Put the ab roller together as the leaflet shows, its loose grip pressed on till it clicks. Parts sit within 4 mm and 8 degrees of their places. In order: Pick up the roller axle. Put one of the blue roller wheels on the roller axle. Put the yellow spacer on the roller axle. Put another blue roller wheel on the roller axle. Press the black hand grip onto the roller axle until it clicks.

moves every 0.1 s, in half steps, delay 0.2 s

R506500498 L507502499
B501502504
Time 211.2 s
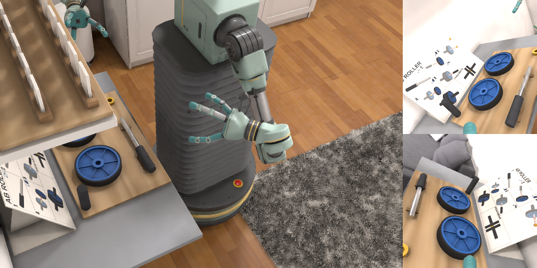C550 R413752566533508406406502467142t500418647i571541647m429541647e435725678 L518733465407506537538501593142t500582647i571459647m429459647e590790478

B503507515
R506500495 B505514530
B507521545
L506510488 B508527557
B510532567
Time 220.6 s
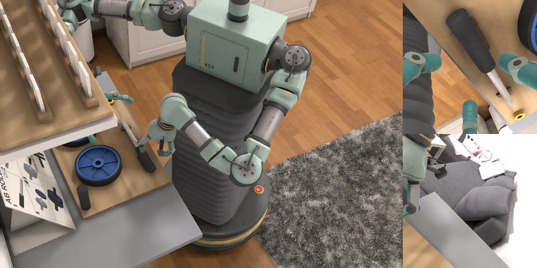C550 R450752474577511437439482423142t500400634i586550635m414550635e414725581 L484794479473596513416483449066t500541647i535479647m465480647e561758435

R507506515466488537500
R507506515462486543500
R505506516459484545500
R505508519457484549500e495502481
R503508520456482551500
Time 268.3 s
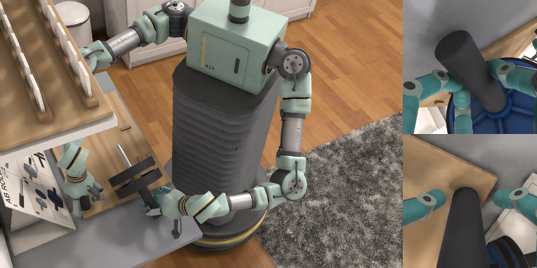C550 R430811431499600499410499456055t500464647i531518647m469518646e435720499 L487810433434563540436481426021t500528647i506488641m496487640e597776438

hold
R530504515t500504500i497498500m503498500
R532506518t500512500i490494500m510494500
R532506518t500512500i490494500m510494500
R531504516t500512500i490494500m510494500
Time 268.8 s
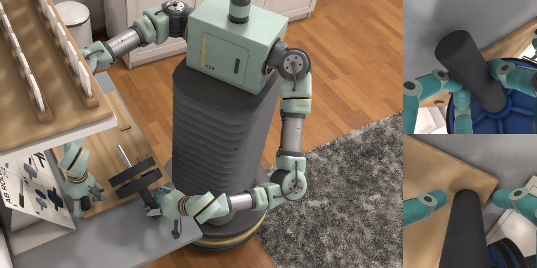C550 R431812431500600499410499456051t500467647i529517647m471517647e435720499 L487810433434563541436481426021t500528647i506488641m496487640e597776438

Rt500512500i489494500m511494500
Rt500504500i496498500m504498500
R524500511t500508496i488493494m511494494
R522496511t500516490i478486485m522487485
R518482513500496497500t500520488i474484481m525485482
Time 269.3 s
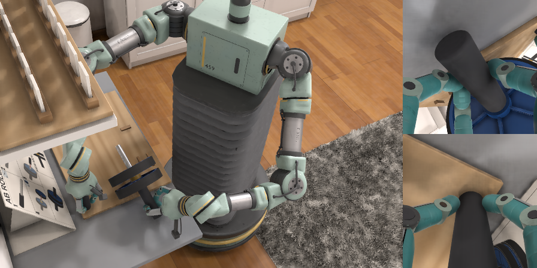C550 R432812432500600499410499456028t500479648i520512648m481511648e435720499 L487810433434563540436481426021t500528647i506488641m496487640e597776438

R512466518497498493500i474485483m524486484
R505454529492502486500m523487485
R500448538487504480500i475487484
R497446548480504475500
R498448558476506470500t500520489i473485482m525486484
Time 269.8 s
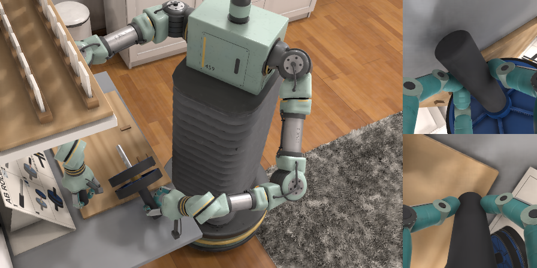C550 R431807433503600497410501457025t500480646i519510646m483510646e432717503 L487810433434563541436481426021t500528647i506488641m496487640e597776438

R501452566475506469500t500519490i475486484m523487485
R508452571475508469500t500520489i473485482m525486483 Li480519481
R521452575475508469500t500523487i470483479m528484480
R532452582475508469500t500526485i467481475m531482477
R540452586474508467500t500527484i466481473m532481475
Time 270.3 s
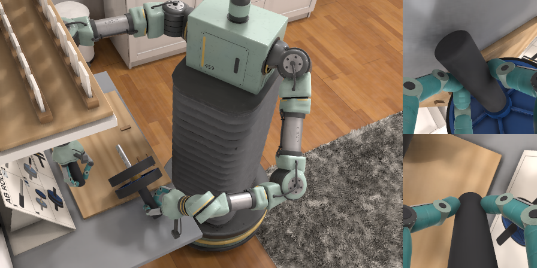C550 R427794445525594475408514463025t500480645i518510646m483510646e418715527 L487810433434563540436481426021t500528647i506488641m496487640e597776438

R540452588472510468500
R540452588473512470500
R541452590473512470500
R541452590475510469500
R540454588475510469500
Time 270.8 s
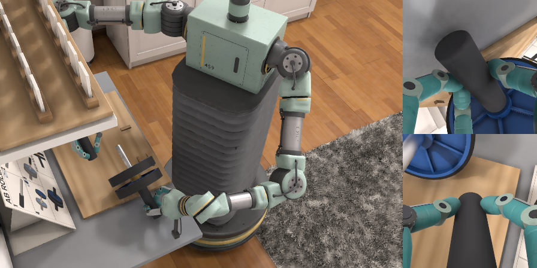C550 R435782463543577453411528465024t500481645i518511646m483510645e411719559 L487810433434563540436481426021t500528647i506488641m496487640e597776438

R538458580476508470500
R535464569480508475500
R527474550485506481500
R520484535490504487500t500524486i469482477m530483478
R514492517t500519490i476485484m524487485
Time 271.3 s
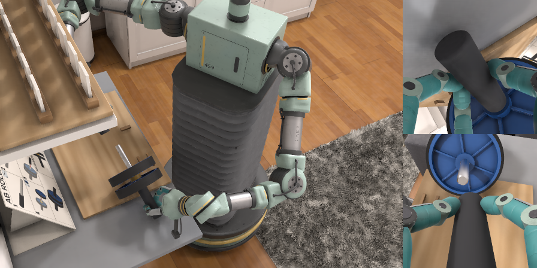C550 R442772481553556437416541465024t500481645i518511646m482510645e415721587 L487810433434563540436481426021t500528647i506488641m496487640e597776438

Rt500518490
hold
Rm523487485
hold
R507502499
R512506496
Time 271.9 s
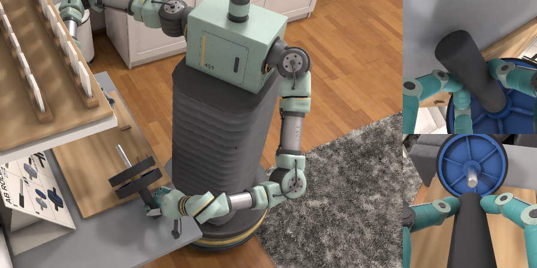C550 R443770484555551434417543464025t500480645i519510646m483510646e418720593 L487810433434563540436481426021t500528647i506488641m496487640e597776438

R517512486
R528520475
R534528463502502503500
R539532459
R537532460e482522430
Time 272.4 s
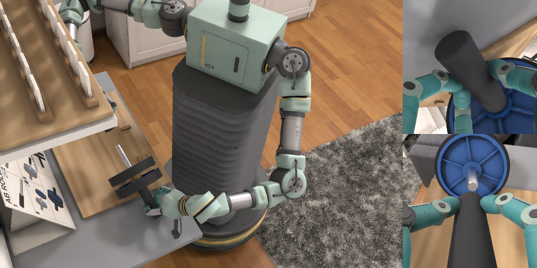C550 R446772481555551434417543464025t500480645i519510646m483510645e417721591 L487810433434563540436481426021t500528647i506488641m496487640e597776438

R535528467e486520437
R528522475e489518445
R523516481
R522512485
R517508489
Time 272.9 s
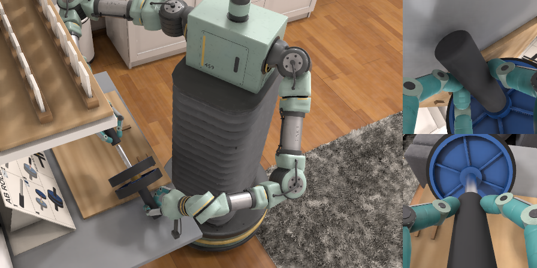C550 R452779473555552434417543465025t500480645i519510646m483510645e414724581 L487810433434563540436481426021t500528647i506488641m496487640e597776438

R515508493
R512504496502502503500
hold
hold
hold
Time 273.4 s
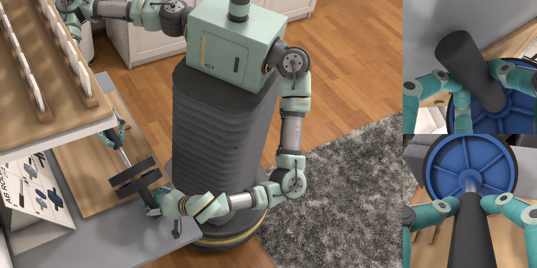C550 R453780471554552434417543465025t500480645i519510646m483510645e413724577 L487810433434563540436481426021t500528647i506488641m496487640e597776438

R515506496
R521512488
R533522474t500519491i475487484m523486486
R543530461504502499500
R549536453
R553536450e499536419
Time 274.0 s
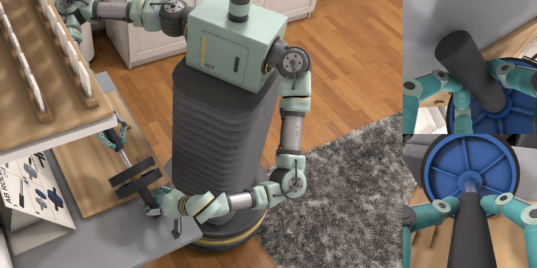C550 R455782469554552434416542465025t500480645i518510646m483510646e413725574 L487810433434563540436481426021t500528647i506488641m496487640e597776438

R547530460504502499500e501530430 L501496504
R539520469 L499494506
R532510479 L497490510
R529504485 L497490510
R528504488t500522489i473484482m527485482 L494486512500500500500
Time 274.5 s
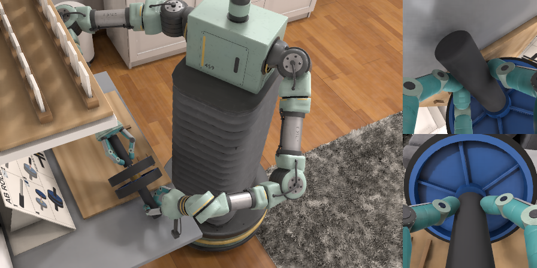C550 R463789459555552434417543465025t500480646i518510645m482510646e412726559 L487809433434563540436481426021t500528647i506488641m496487640e597776438

R530504486t500524486i470482478m530483478 L494486515
R530504486t500527484i468481475m533482475 L491484517t500467483i480520482
R530504486m533482475
hold
L489486519
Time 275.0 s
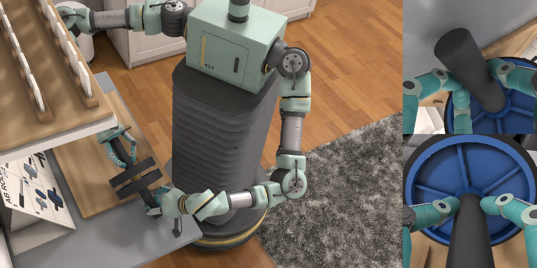C550 R464790457555552434417544465024t500481645i517510645m482509645e412725556 L487809433435565539437482425021t500528647i507488641m497488640e597775438

hold
hold
R525504496 L491490517
R522502498 L492492516
R517500505 L496498511
R512498508 L501504507
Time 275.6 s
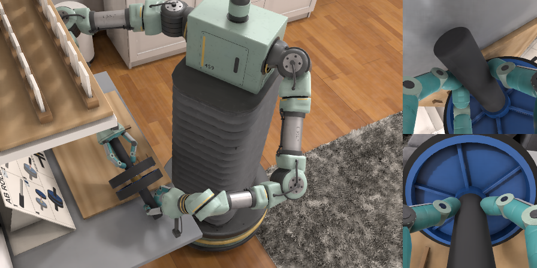C550 R464790457555552434417544465024t500481645i517511645m482510645e412725555 L487809433435565539437482424021t500528647i508488642m498488640e597775438

R510496510 L502508503
R509496511 L506508501
Rt500524486i470482478m530483478
Rt500525485i469481477m531483477 L506508498
Rt500527484i467481475m533482475
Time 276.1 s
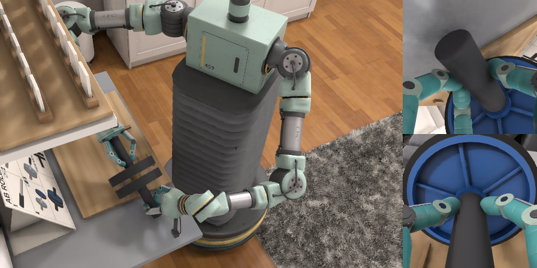C550 R463789459555551434417543464024t500481645i518511645m482510645e412726558 L487809433434563540436481425021t500528647i507488641m497488640e596776438

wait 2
Rt500521489i474484483m526486483
R508496507t500507497i490494496m510495496
R506496508t500499500i501500500m499500500
R504492512t500498500i501501500m498501500
R495484522t500498499i502502499m498501499
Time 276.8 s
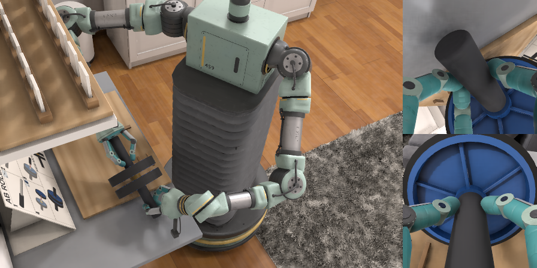C550 R463789459555551434417542464026t500479646i519511646m482510646e412727558 L486809433434563541436480426021t500528647i506488641m496488640e596776438

R483474537t500497499i502502499m497502500
R467460555t500487500i511506500m489507501 L504502502i481521482
R457448568504504502500t500478500i519510500m484510501 L502500503499500498500
R452440574504504505500t500483501i514508501m486509501 L502494506495500497500
R457440575503504507500t500492500i507504500 L499488508488500492500
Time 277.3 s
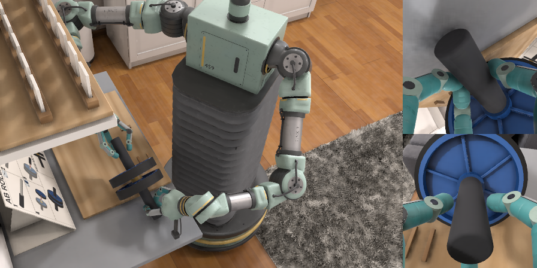C550 R457784466555552434417543465045t500469646i526516646m475514646e412726568 L487810433434563540436481426021t500528647i507488641m497488640e597776438

R470442568506506513500t500500501 L496480511480500485500
R487446561506508521500m498501500 L491474515475500479500
R506450552509512531500 L489468519469500474500e415450473
R516454546510514535500 L486466521465500472500
R520458538510516535500 L485468522465500472500
